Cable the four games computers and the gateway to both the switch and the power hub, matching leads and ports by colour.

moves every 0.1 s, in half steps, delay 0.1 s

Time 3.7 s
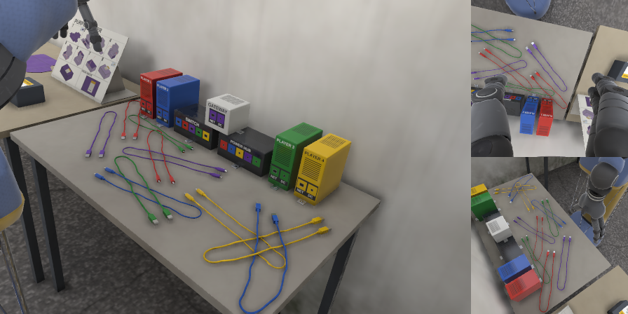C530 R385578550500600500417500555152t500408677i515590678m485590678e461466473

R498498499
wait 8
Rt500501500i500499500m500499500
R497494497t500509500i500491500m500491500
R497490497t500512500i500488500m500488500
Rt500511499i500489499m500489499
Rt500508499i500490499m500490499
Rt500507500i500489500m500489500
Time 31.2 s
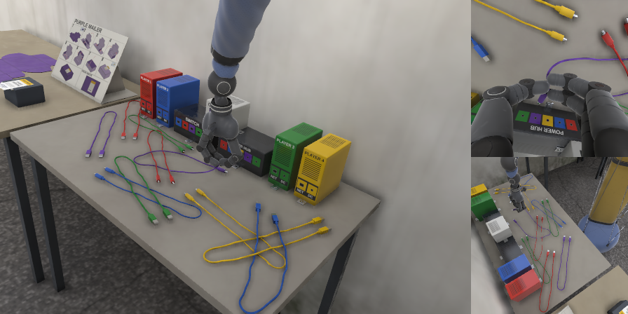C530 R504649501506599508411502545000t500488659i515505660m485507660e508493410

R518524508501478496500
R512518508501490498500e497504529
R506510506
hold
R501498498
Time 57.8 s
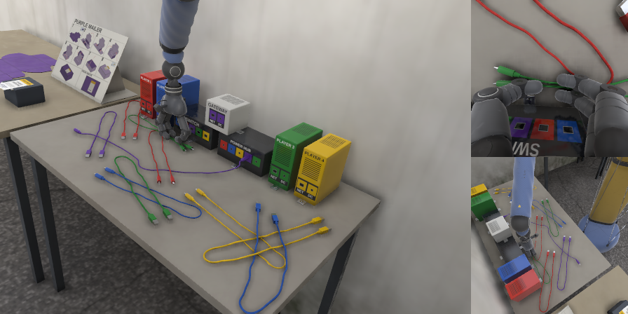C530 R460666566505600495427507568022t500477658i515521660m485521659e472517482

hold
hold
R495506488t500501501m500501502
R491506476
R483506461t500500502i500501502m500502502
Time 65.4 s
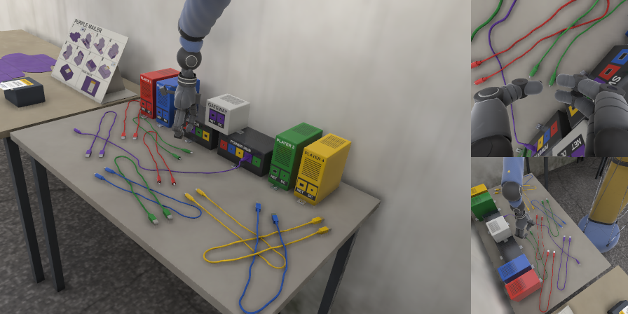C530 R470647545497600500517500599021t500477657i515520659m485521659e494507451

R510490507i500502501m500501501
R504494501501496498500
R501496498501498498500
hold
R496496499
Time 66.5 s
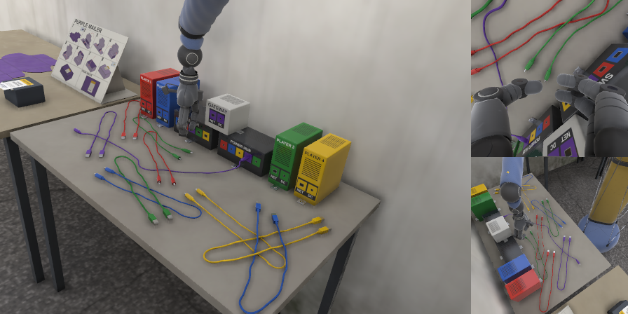C530 R473647547500600500512500599022t500477658i515521660m485521660e493507454

R480548502487484500500
R481554500487486500500
R484552499489488501500
R490544497
R494534498498496499500
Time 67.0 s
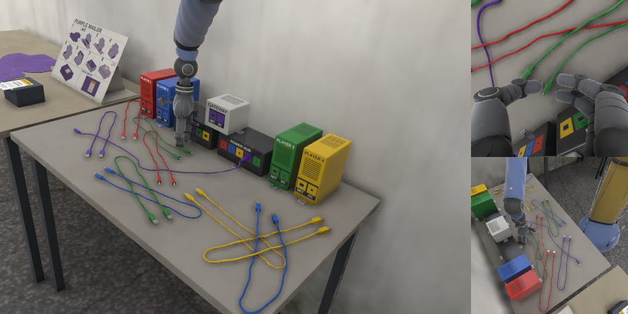C530 R469659547500599490500510599022t500477658i515521660m485521660e485515465

R499522496
R499510497e487508515
R499502497
hold
hold
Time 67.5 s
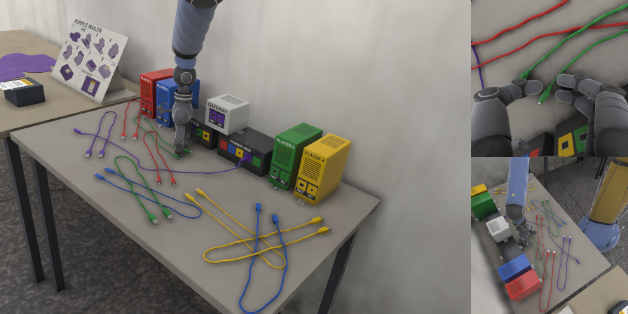C530 R468665548500599489499511599022t500477658i515521659m485521660e483517468

hold
Ri500502502
Rt500505500i500497501m500495500
R499498496
Rt500505500i500496501
Rt500504500i500496501m500495500
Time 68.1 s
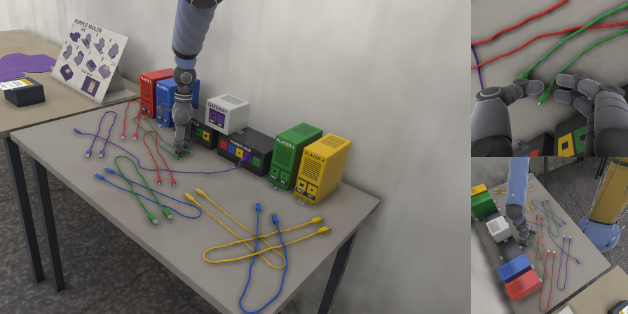C530 R468665548500599489499511599016t500480658i515519659m485518660e483517468

R499498496i500496501m500495500
Rt500503500i500496501
Rt500503500i500496501m500495500
Rt500504500i500496501m500495500
Rt500504500i500496501m500495500
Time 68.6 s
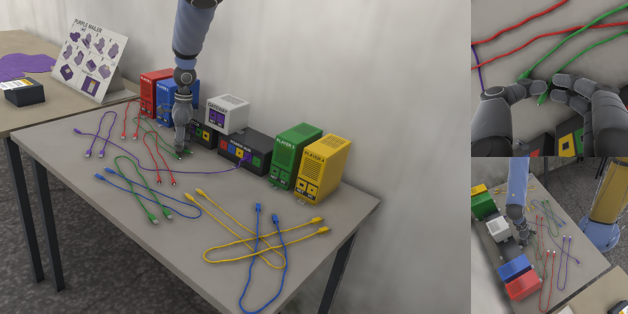C530 R468665547500599489499511599005t500485659i515513659m485512660e483517468

Rt500504500i500496501m500495500
Rt500505500i500496501m500495500
Rt500499500i500496501m500501500
Ri500495500
Ri500495500m500501499
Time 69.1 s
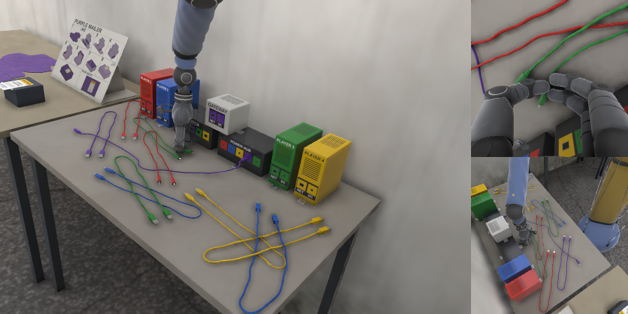C530 R468665547500599489499511599000t500489660i515508660m485507661e483517468

R499496497t500503498i500500499m500498499
R499492497t500505498i500500499m500496499
R499486497
R499480497t500504498m500497499
R498474499t500504498i500498499
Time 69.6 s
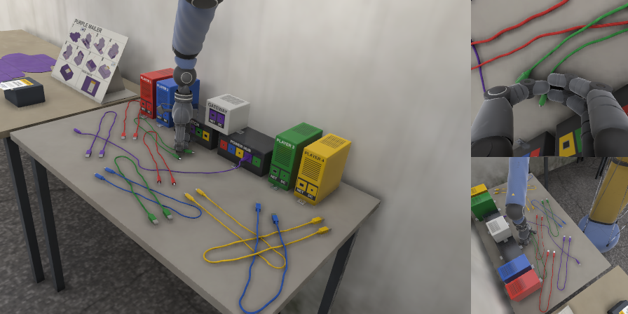C530 R469665547500599489499511599000t500489659i515506659m485507660e483517468

R496468499m500496498
R497462497t500504498i500498499
R497460497t500504497i500498499m500495497
R499462497t500505497i500497499
R499470497i500498499
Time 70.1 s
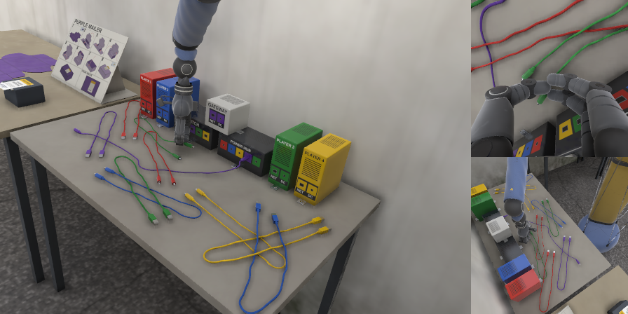C530 R468657547500599489499511599000t500491658i515505659m485507660e485513465

R498478499t500502499i500500501m500497498
R498488499m500496498
hold
Ri500499500
hold
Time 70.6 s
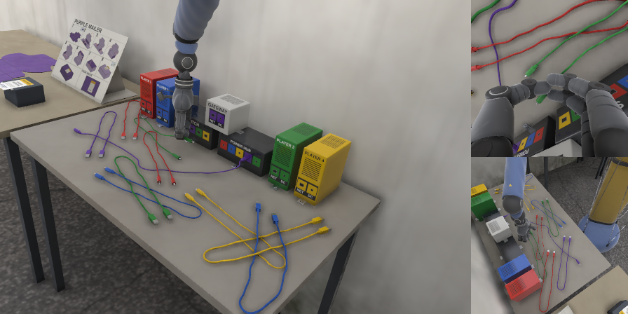C530 R469653547500599489499511599000t500491658i515504659m485507661e486512464

R499494496t500503498i500499499m500495497
R508490488500494500500
R519482474502486501500t500504498i500498499
R535472456504476501500t500502499i500499500m500496498
R551464438506466502500
R566464424506458502500e547462418
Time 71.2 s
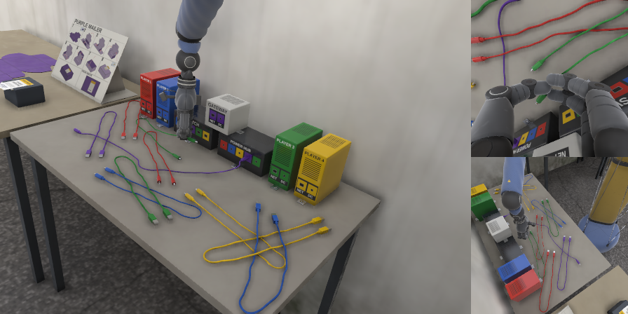C530 R473650543501599490489510599000t500491658i515504659m485507661e490509459

R572468416506454502500e545462416
R576478413506452502500
R578486411506452502500
R579492409504452499500t500503499
R579496407504450499500t500503498i500499499
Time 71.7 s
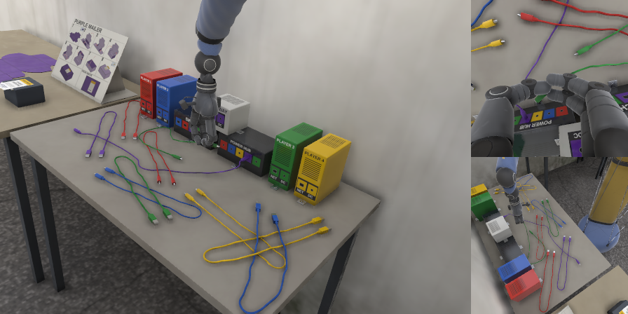C530 R491644522503600496451505587000t500491658i515504659m485506661e502500434

R579496409504450499500t500504498m500495497
R579496409505452497500i500498499
R579498409506452495500m500494497
R579502407506450495500t500505497i500497498
R579506409506450495500
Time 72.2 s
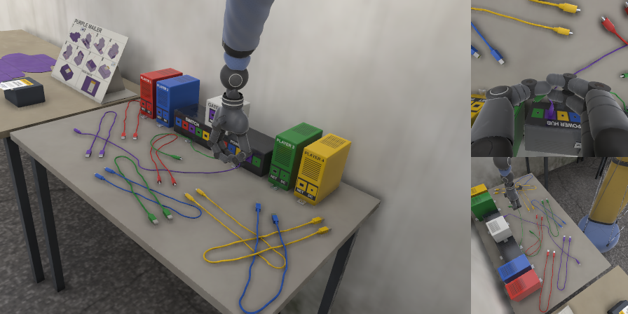C530 R513644499505600502418503557000t500492658i515504659m485507661e508493409

R575512415506454495500t500504498i500498499
R568520429504460495500t500502499i500499500m500496498
R558526449503466497500
R546526475501478496500
R532524491501488498500
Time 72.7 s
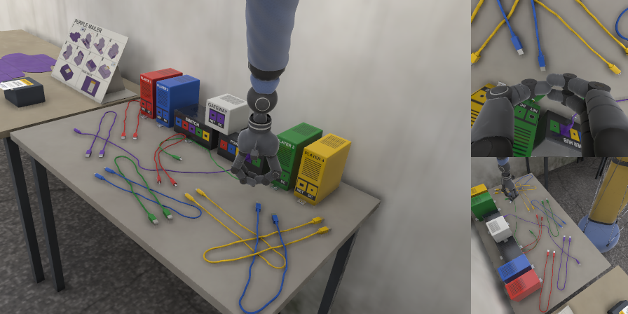C530 R532649480507599508403505522000t500492658i515504659m485506661e509488394

R516516503501494498500
R507508504t500503498
R499500502i500498499m500496497
Rt500504498
Ri500497499m500495497
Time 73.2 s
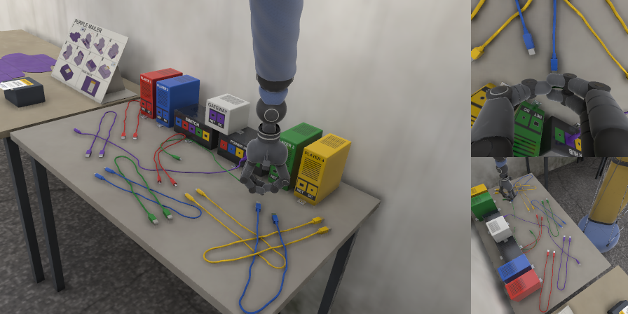C530 R537654479507599508401506516000t500492658i515504659m485505661e509490397

R498496499t500505497
Ri500497498m500494497
Rt500506497i500496498
hold
Rm500494496
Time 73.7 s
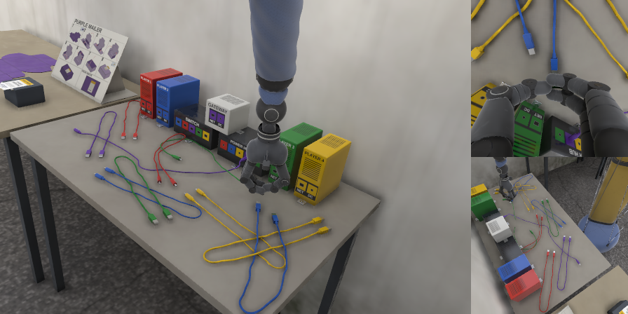C530 R537654479507599508402506516000t500492658i515503659m485505661e509490397

hold
hold
R488496490t500506496m500493496
R476494478499500502500
R454490458t500507496i500495498
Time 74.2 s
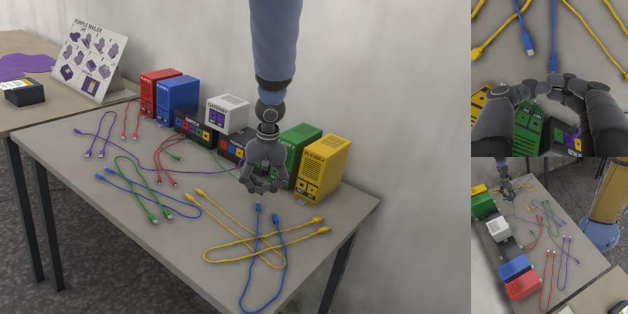C530 R535654478507599508401506516000t500493658i515503659m485505661e509489396

R439486441497500503500
R423486425494500505500
R411490417494500505500t500508495i500495497m500492495e500484452
R407498416494500505500t500509494i500494496m500491494e499490456
R407508416494500506500t500510493i500492495m500489493
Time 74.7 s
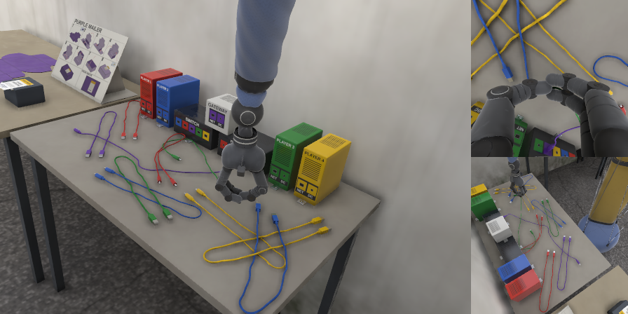C530 R517652462505600505401504516000t500493658i515503659m485505661e509484385

R412520420494500506500t500512492m500488493
R419530424496500507500t500510494m500489494
R437534440496500505500t500509494i500494496m500491494
R453536456t500510493i500493495m500489493
R474536477t500512492i500492495m500488493
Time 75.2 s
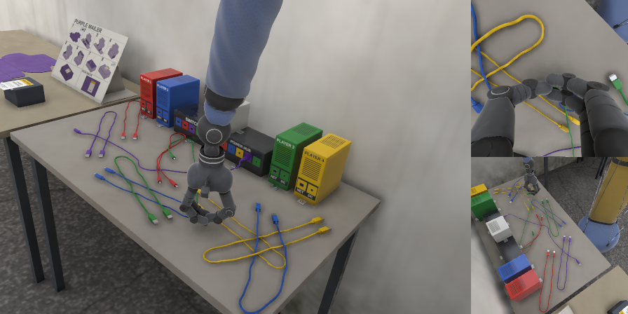C530 R497659444501600501401501516000t500493658i515503659m485505661e509482381

R487530489499500502500t500513491i500490494m500487492
R495520494t500510493i500493496m500490493
R499512497t500509494m500490494
hold
Rt500507496i500495498m500492496
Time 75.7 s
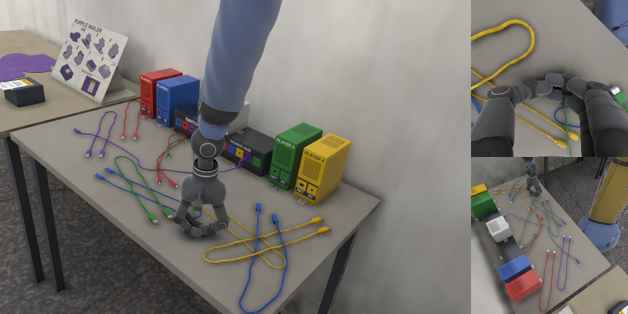C530 R495666442500600501401500516000t500493658i515502659m485505661e509485386

Rt500505497i500497499m500494497
Rt500502499i500499500m500496498
hold
hold
hold
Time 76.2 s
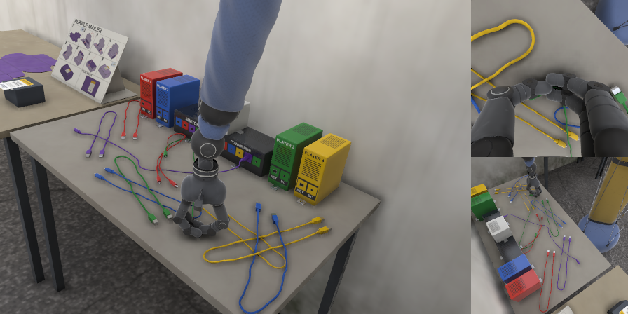C530 R495666442500600501401500516000t500493658i515503660m485505661e509485386

hold
Rt500498499i500503499m500501498
Rt500490500i500512500m500510499
Rt500485502i500517501m500513499
Rt500484503i500515501m500515500
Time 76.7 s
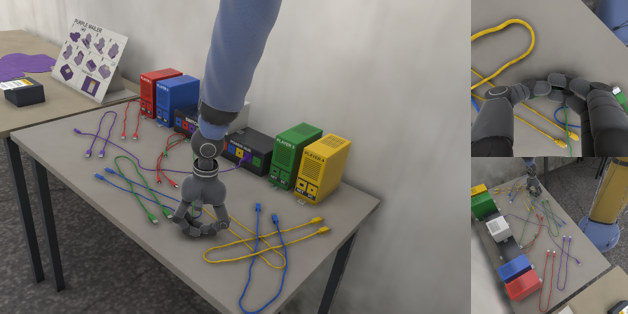C530 R495666442500600501401500516000t500488658i515510659m485508659e509485386

Rt500489501m500514501
Rt500496499m500508501
Rt500500499m500503501
hold
Rm500499500
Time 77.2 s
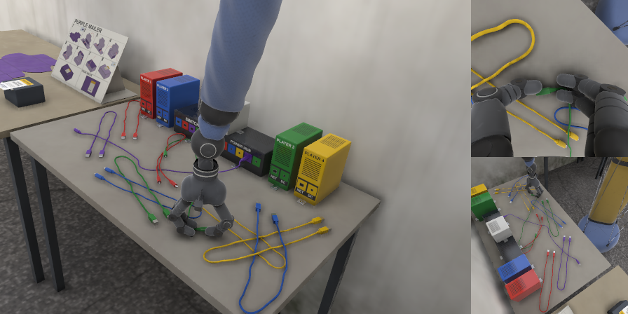C530 R495666442500600501401500516024t500476659i515521660m485523660e509485386

Rt500501500
hold
hold
R499492497
R499482497
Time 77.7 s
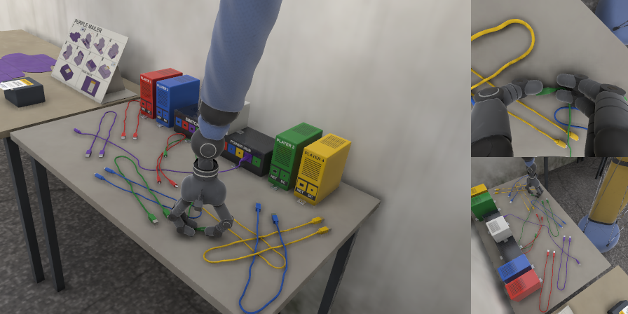C530 R495666442500600501401500516022t500477659i515521660m485522660e509485386

R498468499
R498456499e499490470
R497442501e497488457
R498432508
R500434513
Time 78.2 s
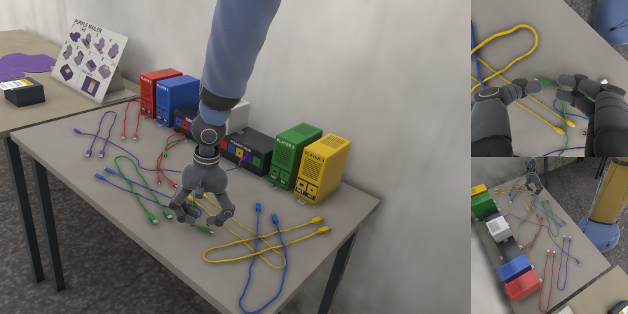C530 R495656442500600501401500516022t500477659i515521660m485522660e509482378

R501446517
R501466517
R500482515
hold
hold
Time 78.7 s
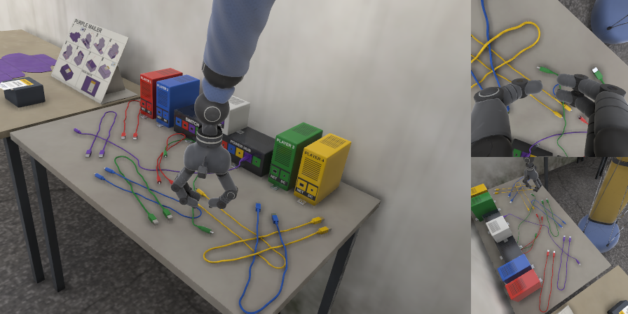C530 R496646446500600501401500516022t500477659i515521660m485522660e508479372

R498498499
hold
hold
R498496499500508500500
R499496497500518500500
R499496497500532500500
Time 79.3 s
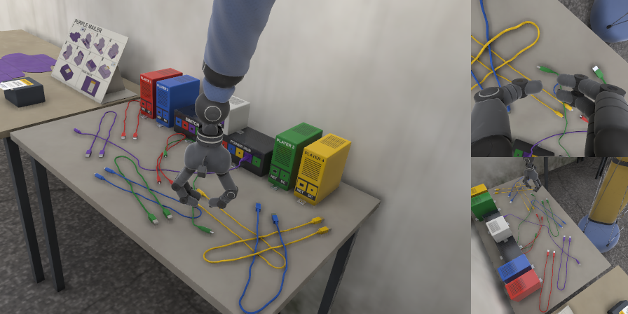C530 R496646446500600501402500520022t500477659i515521660m485522660e508479373

R501496498500544500500
R501494498500558500500e500506494
R501494496500568500500
R501496496498570499500
R501496496498570499500e500510500
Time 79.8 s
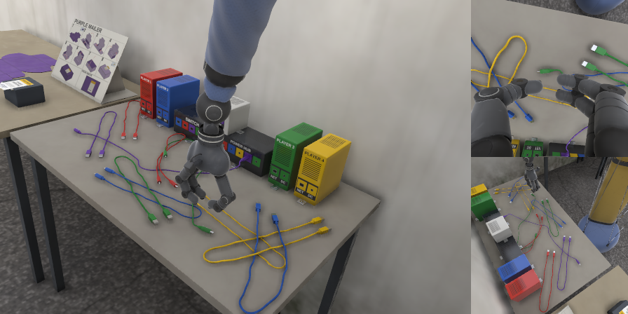C530 R496645446500600501422499563022t500477659i515521660m485522660e508479371

R501498498500570500500
R501498496500570500500
R501498496500570500500
R499500496500570500500e501510498
R499502496500564500500
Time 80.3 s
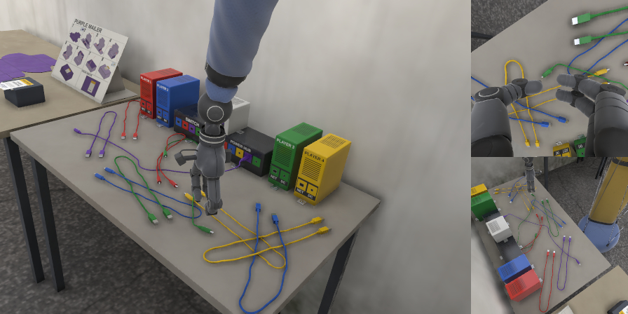C530 R497646446500600500475500597022t500477659i515521660m485522660e508480370

R501500498501556498500
R501500498499540497500
R498498499500524500500
R498498499500512500500
R499496497500504500500
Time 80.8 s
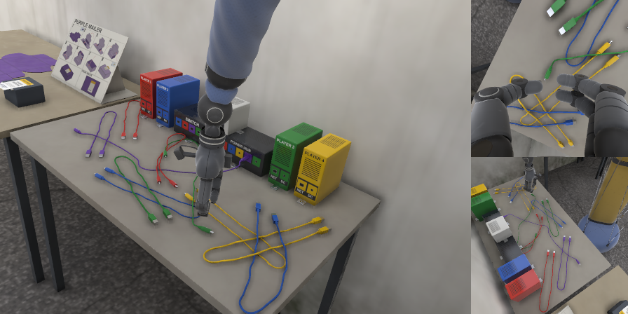C530 R497647445500600500512500599022t500477659i515521660m485522660e508482369

hold
hold
hold
R494506498
R490518499
R483536501500502500500e506518535
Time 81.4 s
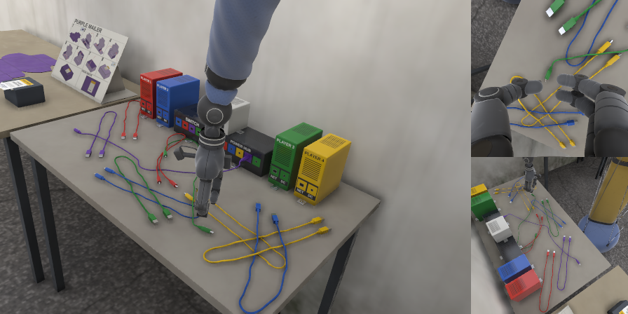C530 R497648445500600500513500599022t500477659i515521660m485522660e508482370

R478548504e507524546
R478554504
R482552503
R490546499
R494536498e505510550
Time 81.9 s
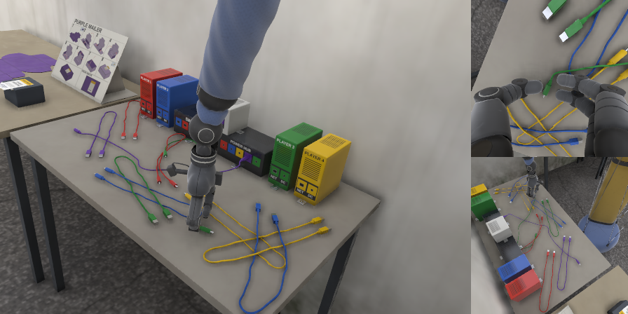C530 R493661446500600500514500599022t500477659i515521660m485522660e509486381

R496522499e501506536
R497510497e502504521
R498502499
hold
hold
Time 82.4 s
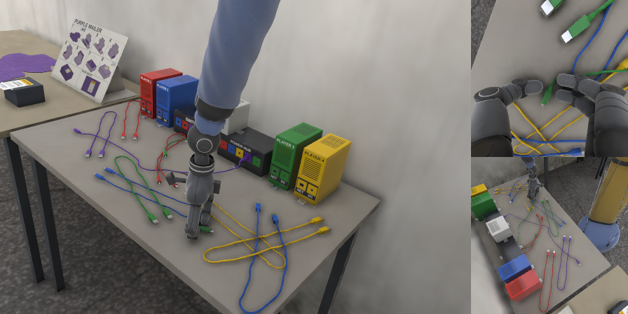C530 R492666446500600500514500599022t500477659i515521660m485522660e509488388

R498496499500502500500
hold
hold
hold
Rt500504500i500496500m500496500
